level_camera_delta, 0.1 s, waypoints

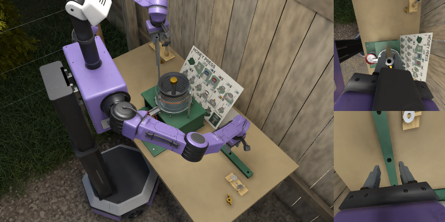R 319 1302 724, 0 100 0, -81 0 -58, 52. L -61 901 1095, -8 97 23, 94 -1 34, 23. Base. Camera 1394, -1 80 59, 100 1 0

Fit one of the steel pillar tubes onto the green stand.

R500500501 L502579501500500499477 B501500500
